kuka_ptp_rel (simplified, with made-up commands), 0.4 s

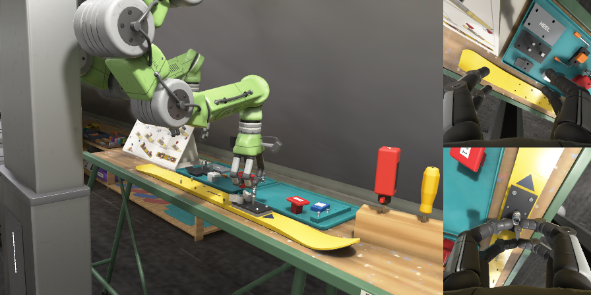R joints -10 -51 79 71 138 122 -55, 366 -149 935, 0 0 -100, -92 -39 0, 8, tips 18 -13 131, 18 11 131, -18 7 130, -18 -7 130. L joints 8 -24 79 54 125 141 -123, 469 251 1010, 0 0 -100, 49 -87 0, 94, tips 18 55 147, 18 -55 147, -18 -55 147, -18 55 147. Torso joints 828. Base. Camera -359 -856 1249, 65 73 -20, 75 -66 4

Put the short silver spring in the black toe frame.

R: PTP_REL {A1 0.16, A2 0.91, A3 -1.39, A4 -0.44, A5 0.83, A6 -1.43, A7 0.67}
R: GRIP(0.0)
L: GRIP(94.2)
